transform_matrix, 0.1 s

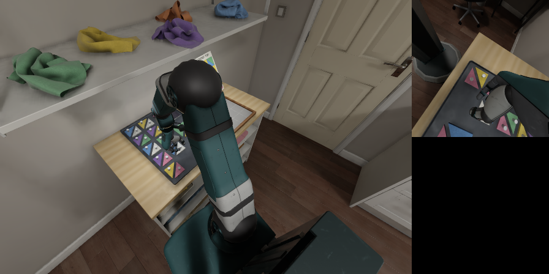R 473 -41 131, -4 -60 -80, -4 80 -60, 11, tips 15 28 124, 15 65 125, 6 44 74. Base. Camera 4 129 769, 54 -37 -76, -56 -83 0
matrix: -0.998 -0.042 -0.042 0.473 -0.009 0.799 -0.601 -0.041 0.059 -0.600 -0.798 0.131; gripper: 0.011; thumb: 0.015 0.028 0.124; index: 0.015 0.065 0.125; middle: 0.006 0.044 0.074
base: 0.000 0.000 0.000

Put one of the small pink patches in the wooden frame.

matrix: -0.928 -0.370 0.043 0.460 -0.326 0.751 -0.574 -0.026 0.180 -0.547 -0.817 0.116; gripper: 0.012; index: 0.015 0.066 0.125
